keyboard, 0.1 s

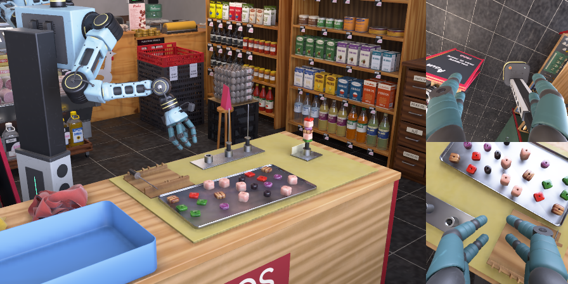R -93 612 1671, 41 89 -19, -42 0 -91, 30, tips 19 -23 131, 19 23 131, -19 23 131, -19 -23 131. L -711 368 2523, 0 100 0, 85 0 -53, 112, tips 19 66 131, 19 -66 131, -19 -66 131, -19 66 131. Base. Camera 751, 0 34 94, 100 0 0

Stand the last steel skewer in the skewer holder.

R> a12 f2 s7 i2 e2 j3 x1
